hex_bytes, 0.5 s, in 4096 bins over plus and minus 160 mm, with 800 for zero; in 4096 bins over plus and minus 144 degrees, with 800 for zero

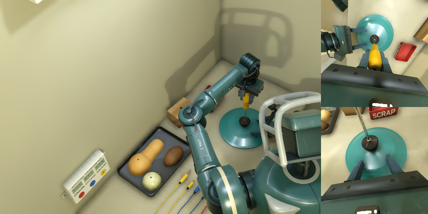R 241 1514 1042, -66 66 37, 49 1 87, 64. L 194 1351 1069, -1 100 0, -80 -1 61, 27. Base. Camera 1552, -9 78 61, 99 11 0

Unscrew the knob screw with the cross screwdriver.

80080080080080080069E7F78287FE8018064DCFFF800800800
